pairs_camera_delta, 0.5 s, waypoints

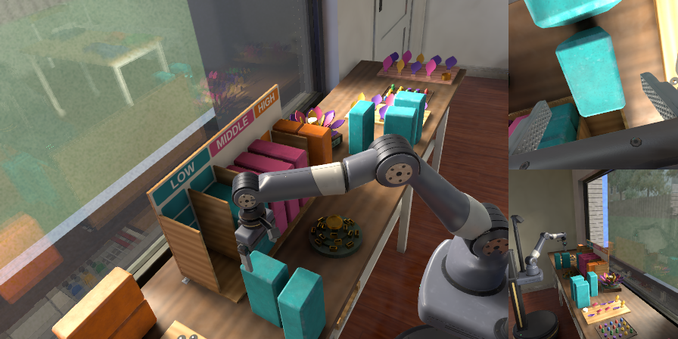R 19 225 1044, 16 78 60, -57 57 -59, 105. Base. Camera 1094, -16 -79 -60

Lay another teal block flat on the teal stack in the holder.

position x=+6 y=+44 z=+39 rotation rx=+0.1 ry=+0.4 rz=+0.2 | base forward=+0 left=+0 turn_left=+0.0
